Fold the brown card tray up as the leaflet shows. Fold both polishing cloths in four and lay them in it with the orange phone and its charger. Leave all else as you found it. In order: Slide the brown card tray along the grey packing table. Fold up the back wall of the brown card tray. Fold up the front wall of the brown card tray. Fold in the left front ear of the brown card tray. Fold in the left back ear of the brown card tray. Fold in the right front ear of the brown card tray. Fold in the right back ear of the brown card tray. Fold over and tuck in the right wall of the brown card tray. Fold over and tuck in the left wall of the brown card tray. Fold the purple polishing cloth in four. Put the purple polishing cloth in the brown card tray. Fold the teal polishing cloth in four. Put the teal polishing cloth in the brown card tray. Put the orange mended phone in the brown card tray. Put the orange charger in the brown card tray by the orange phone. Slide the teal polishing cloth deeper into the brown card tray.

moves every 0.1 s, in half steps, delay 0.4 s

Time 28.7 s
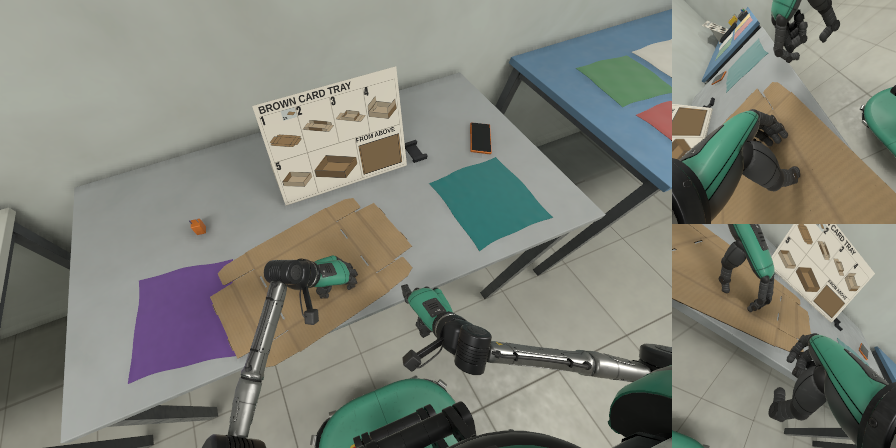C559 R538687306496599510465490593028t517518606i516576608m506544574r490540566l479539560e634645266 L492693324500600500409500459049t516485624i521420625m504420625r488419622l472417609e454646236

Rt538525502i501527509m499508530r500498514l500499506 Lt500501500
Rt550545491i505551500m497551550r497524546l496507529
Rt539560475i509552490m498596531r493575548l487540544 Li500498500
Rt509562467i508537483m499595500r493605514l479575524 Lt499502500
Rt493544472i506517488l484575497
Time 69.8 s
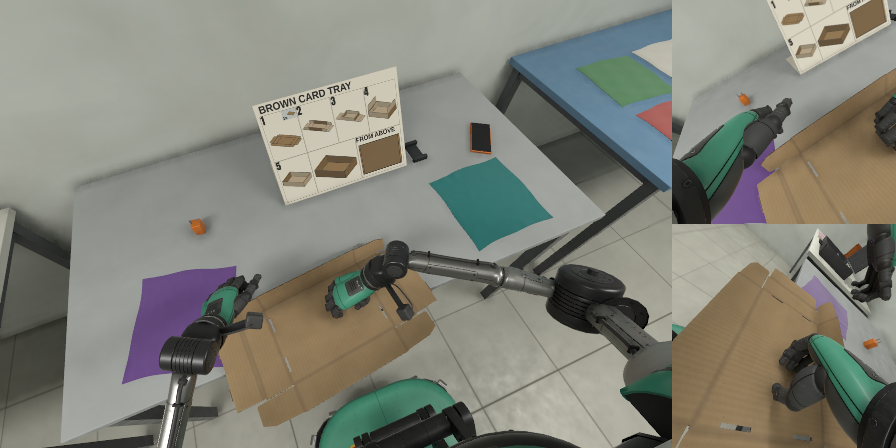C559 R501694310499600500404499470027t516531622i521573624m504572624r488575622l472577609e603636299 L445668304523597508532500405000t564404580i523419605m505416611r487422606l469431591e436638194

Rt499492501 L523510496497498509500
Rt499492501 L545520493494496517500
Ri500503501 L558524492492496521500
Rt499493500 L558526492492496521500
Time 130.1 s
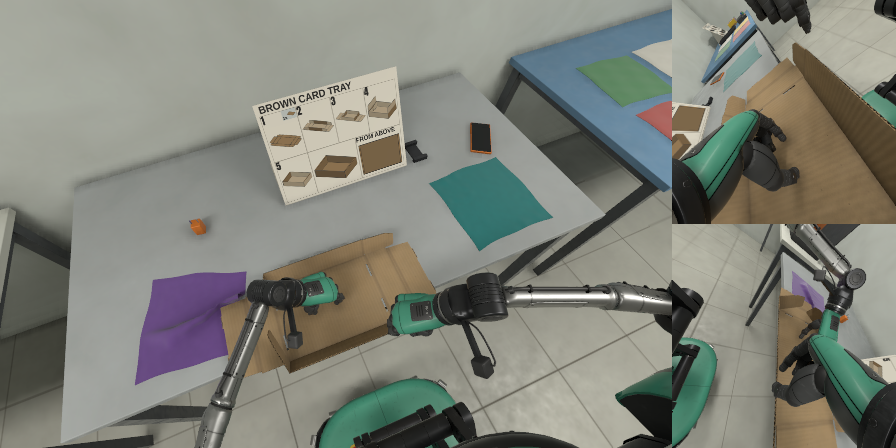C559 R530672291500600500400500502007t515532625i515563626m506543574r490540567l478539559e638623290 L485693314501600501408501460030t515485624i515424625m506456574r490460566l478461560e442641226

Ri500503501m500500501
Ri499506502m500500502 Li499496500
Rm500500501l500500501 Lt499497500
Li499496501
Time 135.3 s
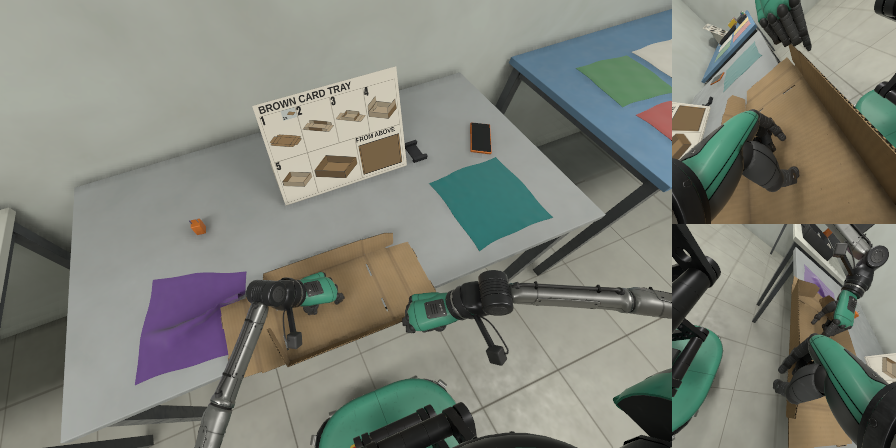C559 R542686296500600501400500494003t515534625i516560626m506544575r490540566l479539560e647617284 L485693314501600501408501460030t515484624i515422625m506456574r490460566l478461560e442641226

hold
hold
Li499495500
hold
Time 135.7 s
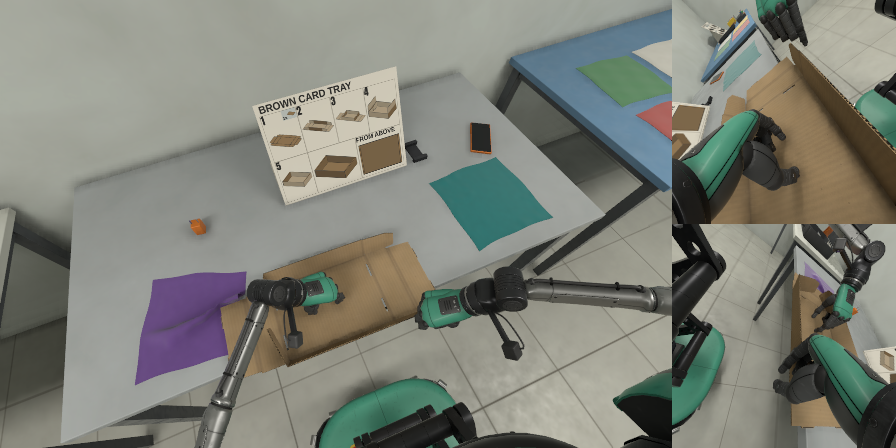C559 R548686298500600501400500494003t515534625i516560626m506544575r490540566l479539560e650613283 L485693314500600500408500460030t515484624i515421625m506456574r490460566l478461560e442641227

R495500513500498500500 Li499495501
R491500524500494500500
R489502530500492500500 Li499495501
R489500530500492500500
R491500531498492499500e485504518
R489500530498492499500 Li500495500
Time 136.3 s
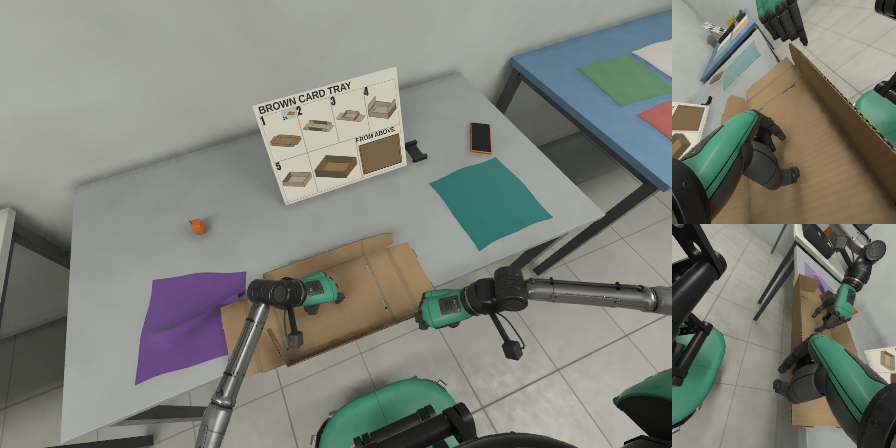C559 R548686299500600501400500493003t515534625i516560626m506544575r490540566l479539560e649614283 L485693314500600500408500460031t515484625i515421625m506456574r490460566l478461560e442641227

R486500531500490500500 Lt498497500
R483500530500488500500
R480498531500488500500
R479498528500488500500i499500500 Li499496500
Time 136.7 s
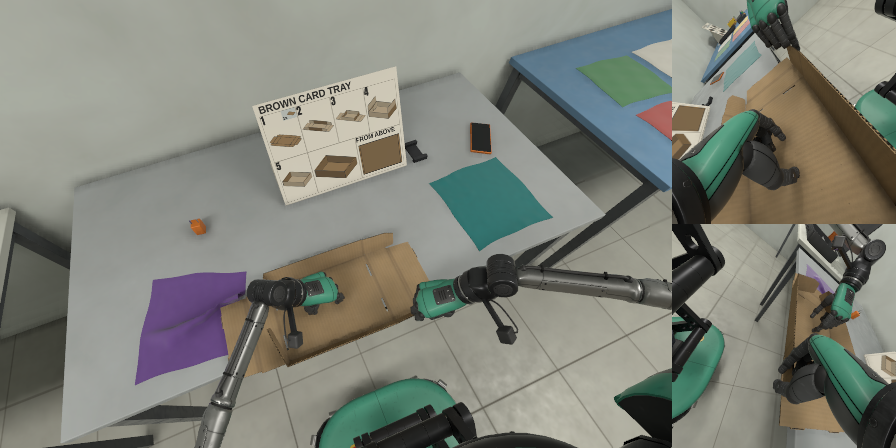C559 R546686304500600500401500487003t515534625i516560626m506544575r490540566l479539560e646616287 L485693314500600501408500460030t515484625i515422626m506456574r490460566l478461560e442641227

R475498527 Lt497497500
R472498524i499501499
R469496520
R469496520 Li500497501
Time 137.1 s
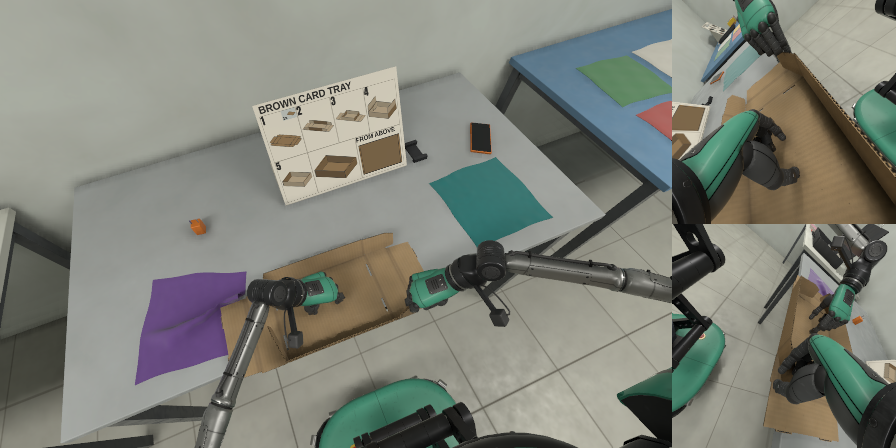C559 R543686310500600500402500479003t515534625i516559626m506544575r490540566l479539560e641619290 L485693314500600500409500460030t515484625i515422625m506456574r490460566l478461560e442641227

R467498515
R462498510i499503501
R459498506
R462498505
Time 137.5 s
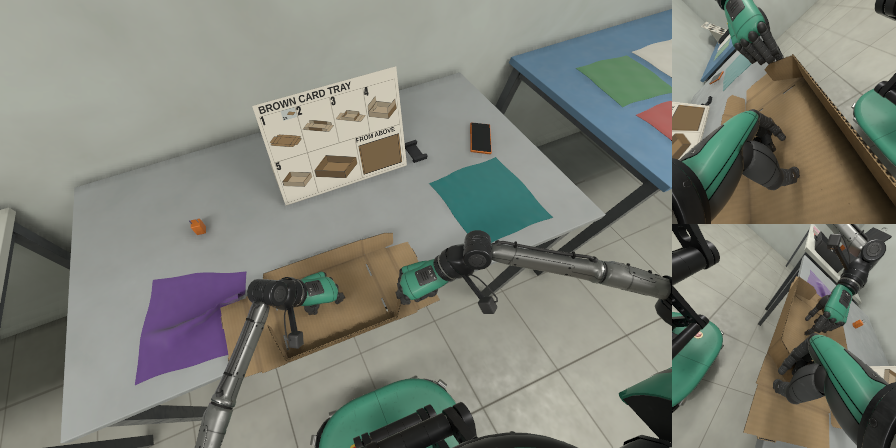C559 R536685314500600501403500477002t515534625i516558624m506544575r490540566l479539560e636622293 L485693314500600500409500460031t515484625i515422625m506456574r490460566l478461560e442641227

R464500499
R468500495 Lt497496499i500497500
R470500489
R471502487
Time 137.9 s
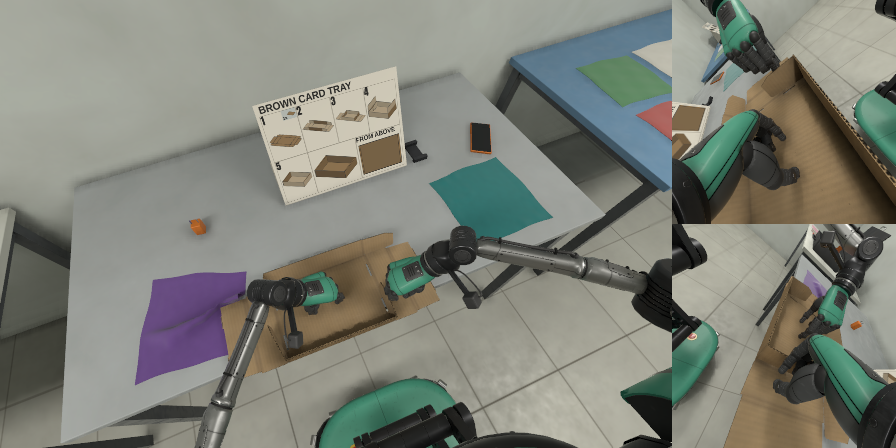C559 R530684315500600501403500477003t515534625i516560625m506544575r490540566l479539560e629624296 L485693314500600501409500460031t515485625i515422626m506456574r490460566l478461560e442641227

R472502483
R478504479
R479502475i499501501
R481504476 Lt497495500
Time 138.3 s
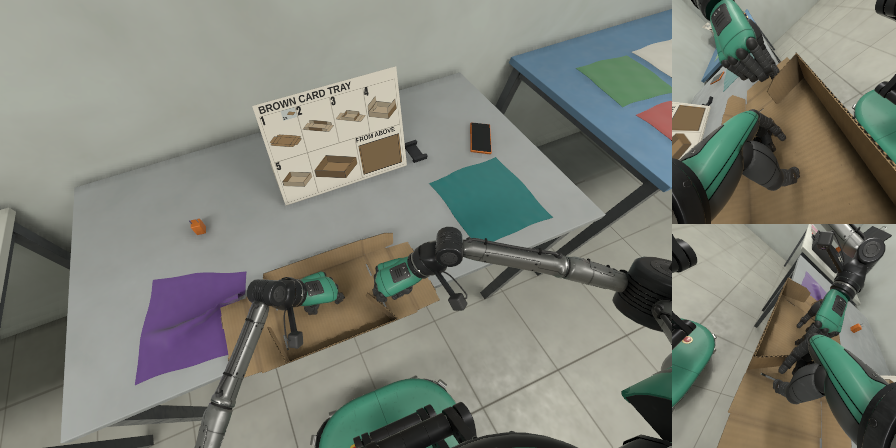C559 R524684314500600501403500477003t515534625i516560625m506544575r490540566l479539560e625627297 L485693314500600501409501460031t515485624i515422625m506456574r490460566l478461560e442641226

R487502484
Li500498500
hold
Ri500499499 Lt497495500
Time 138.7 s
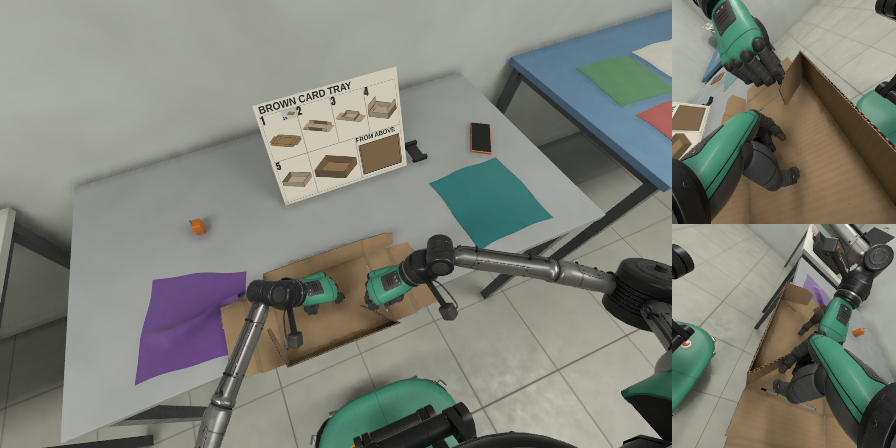C559 R519684309500600501403500477004t515534625i515561626m506544575r490540566l479539560e622628298 L485693314500600501409501460031t515485624i515422625m506456574r490460566l478461560e442641226

hold
hold
R506500517 Li500499501
R513500528
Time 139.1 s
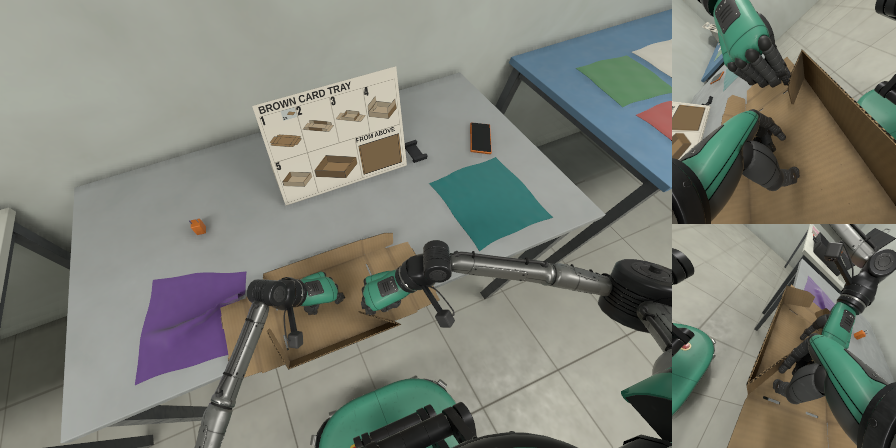C559 R518684307500600501403500477003t515534625i515560626m506544575r490540566l479539560e622629298 L485693314500600500409500459031t515485624i515421625m506456574r490460566l478461560e442641227

R518498537
R519498535
R523498530 Li500499500
R527498520
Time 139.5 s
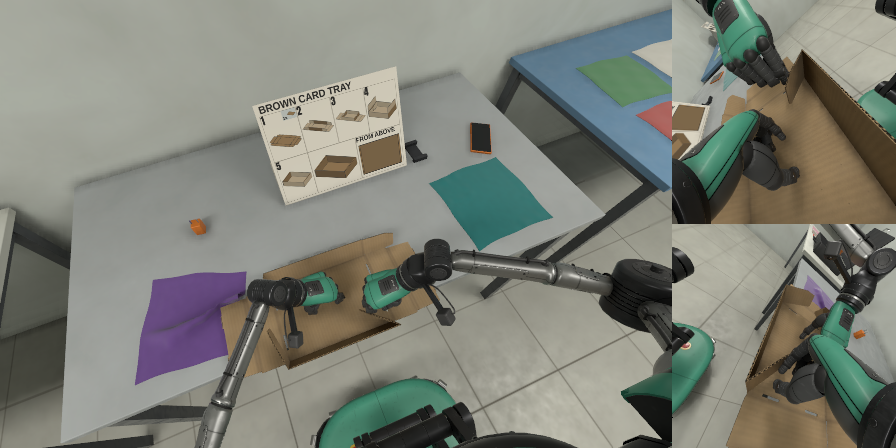C559 R519684310500600501403500477003t515534625i516559625m506544575r490540566l479539560e623628298 L485693314500600501409500460031t515485624i515422625m506456574r490460566l478461560e442641227

R530498517
R532496518
R532496518
R529494519e522480498
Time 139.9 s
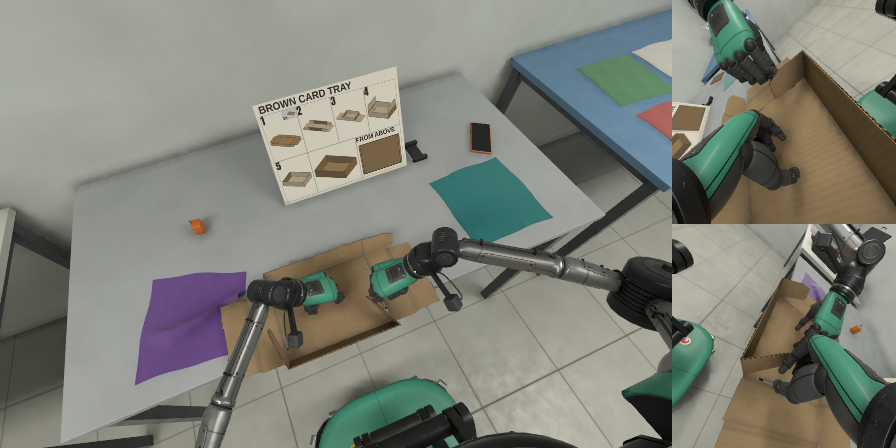C559 R524683315500600501403500477003t515534625i516559625m506544575r490540566l479539560e626626297 L485693314500600500409500459031t515484624i515422625m506456574r490460566l478461560e442641227

R522486527498502499500 Lt496494500i500500501
R516476538498506499500
R514472543498508499500
R513472545500508500500
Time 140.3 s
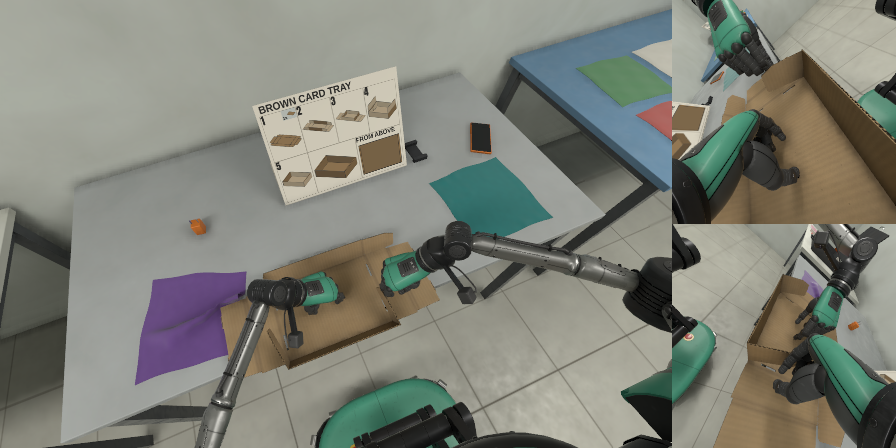C559 R531682318500600501403500477003t515534625i516559625m506544575r490540566l479539560e631623296 L485693314500600500409500459031t515485624i515422625m506456574r490460566l478461560e442641227

R511472545500508500500 Lt497494499
R509474544500508500500
R499484555500510500500 Li501500499
R486496561500510500500
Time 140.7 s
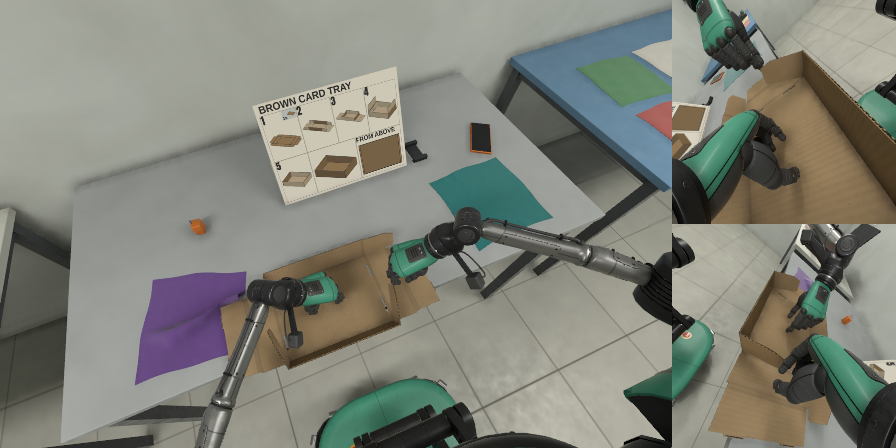C559 R534677326500600500402500482003t515534625i516559625m506544575r490540566l479539560e632620297 L485693314500600501409500459030t515485625i515422626m506456574r490460566l478461560e442641227

R478504564498510499500 Lt497493499
R478504566500510500500 Li500501500
R478504566500510500500
R478504564502510501500 Lt498495500
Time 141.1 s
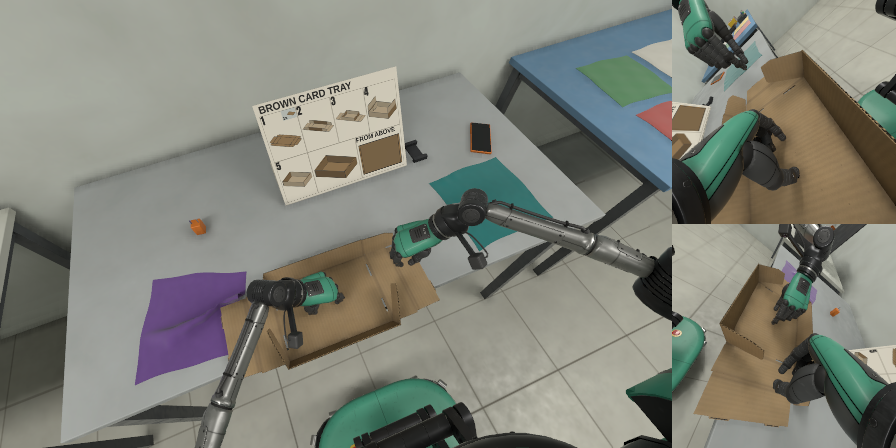C559 R534673335500600500401500488003t515534625i516559625m506544575r490540566l479539560e629619299 L485693314500600501409500459031t515484624i515421625m506456574r490460566l478461560e442641227

R478504564502510501500 Lt500493500i501505500m500500499r500500499l500500499
R479504567500510500500 Lt500489499i501510500m500500497r500500497l501500497
R479504567500510500500
R480504561502508501500 Lm500500497r500500497
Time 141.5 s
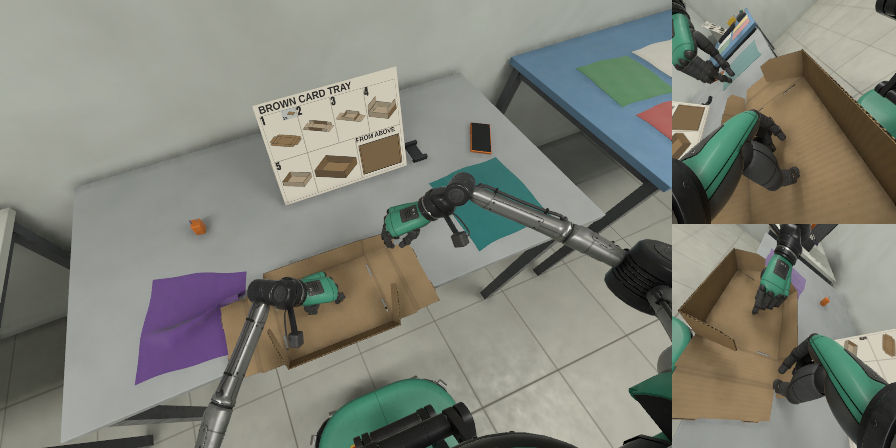C559 R530674348500600500400500495003t515534625i516559625m506544575r490540566l479539560e621621303 L485693314500600500409500459031t515484624i515421625m506456574r490460566l478461560e442641227

R485504539503506499500 Lt500492499i500507499m500500497r500500497l501500497
Lt500495499i500505499m500500497r500500497
Lt500496500i500503500m500500497l500500498
R499502502500500500500 Lt499498500i500501500r499499499l500499499
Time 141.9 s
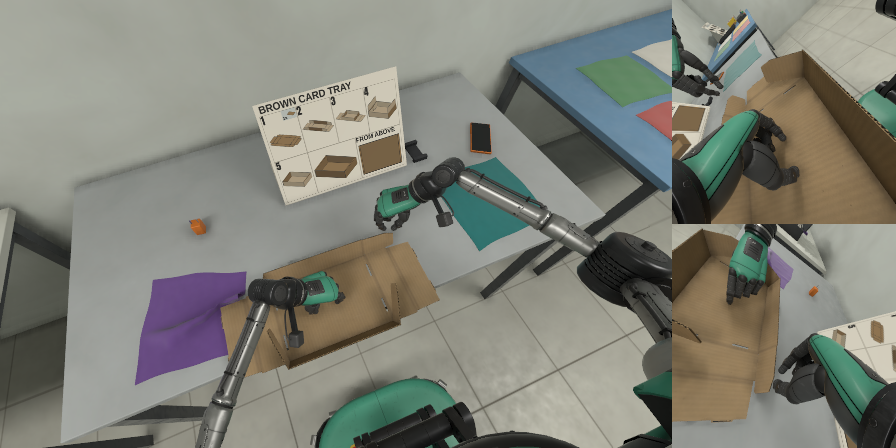C559 R526675361500600500400500501003t515534625i516559625m506544575r490540566l479539560e611621307 L486693314500600501408500460028t515483624i515424625m506456571r490460563l479461557e442641227

Lm501500500l500499500
Lt499499500i500499500m500500502r500499501l500500501
R499504502 Lm500500503r500499502l500500502
R499510502500498500500 Lt500500501r500500503l500501502
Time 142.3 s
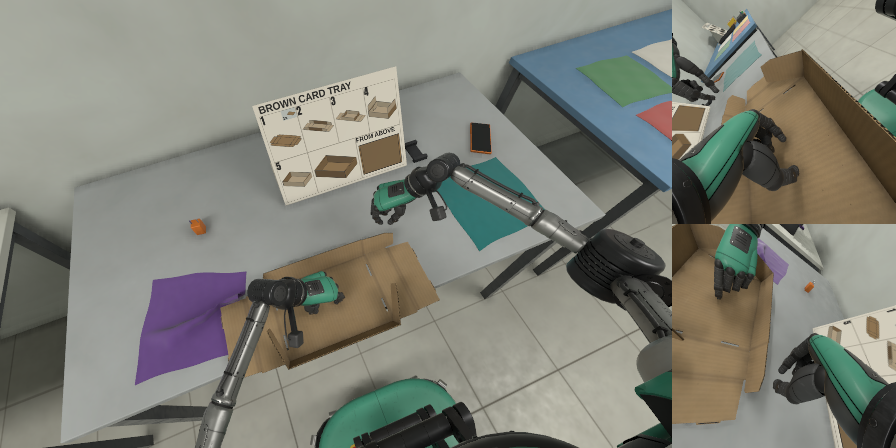C559 R526675363500600500400500503003t515534625i516559625m506544575r490540566l479539560e609621307 L485693314500600501408500460027t515483624i515425625m506456567r490460560l479460554e442641227

R499520504500496500500e495500502 Lm500500502
R499528504500494500500 Li500499501m500500502l500500502
R498532506500494500500 Lr500500501
R499534504500492500500
R497534503500492500500 Lm500500501r500500501
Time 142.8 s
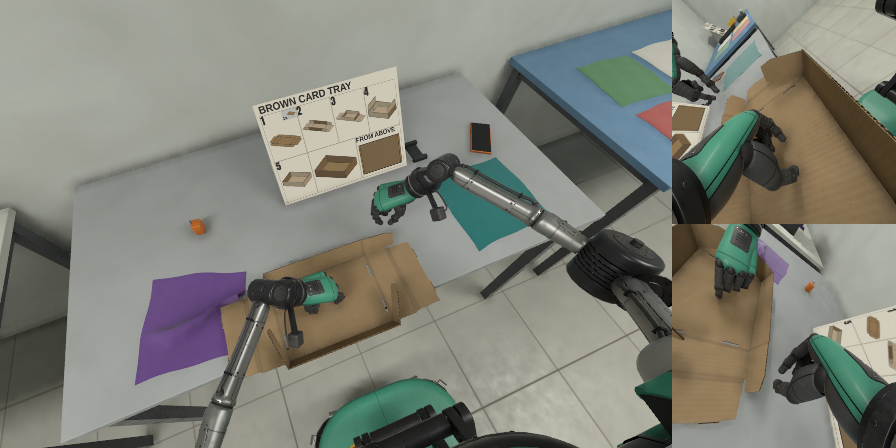C559 R526676363500600501400500502003t515534625i516559625m506544575r490540566l479539560e608621307 L485693314500600501408500460027t516483624i515425625m506456570r490459563l479460556e442641227

R499530502500494500500
R499524504500496500500 Li500498500
R499514504 Ll501501500
hold
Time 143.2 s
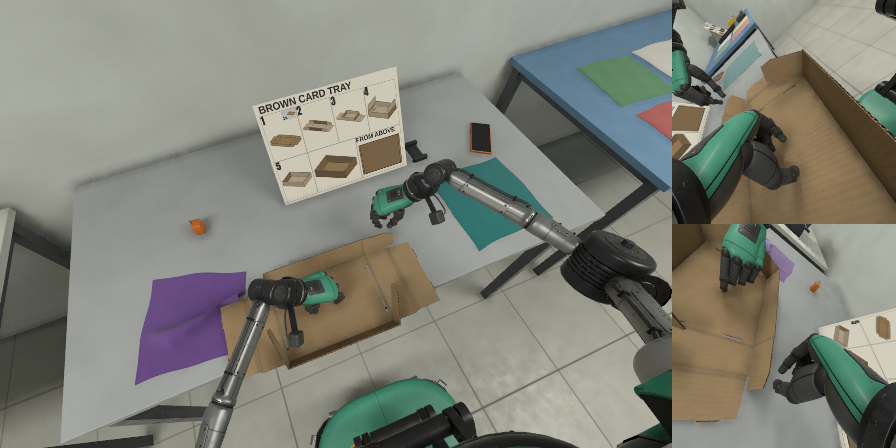C559 R526682363500600501400500497003t515534625i516559625m506544575r490540566l479539560e606623307 L485693314500600501408500460027t516483624i515425625m506456572r490460564l478460558e442641227

hold
R503502492
R506502483
R508504477
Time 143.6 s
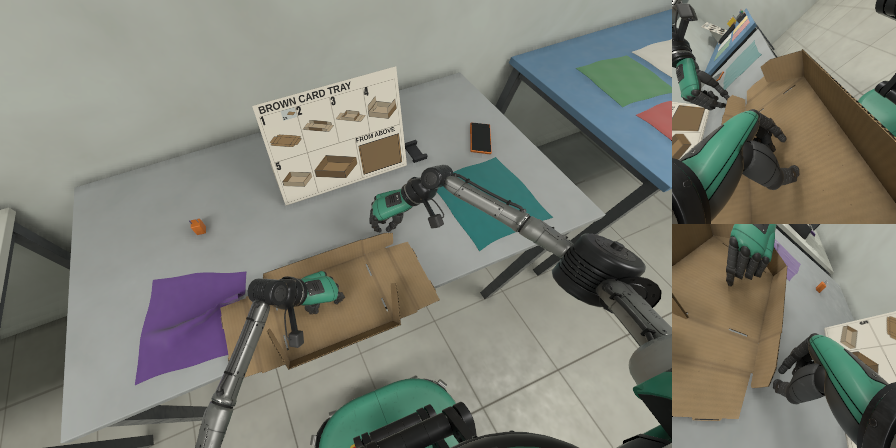C559 R526686364500600501400500494003t515534625i516559625m506544575r490540566l479539560e604624307 L485693314500600500408500460027t516482624i515425625m506456573r490460564l479461558e442641227

R506502477
R506502477
R506502477498498499500
R505504474
